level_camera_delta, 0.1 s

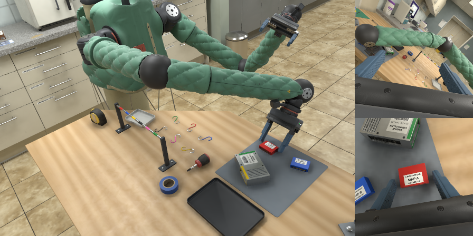R 261 731 790, -51 77 -39, -60 0 80, 73. L 338 461 1115, -54 7 -84, -79 -39 47, 110. Camera 749, -7 59 80, 99 11 0

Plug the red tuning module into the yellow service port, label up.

R499501501500500500468 L500500500500500500500
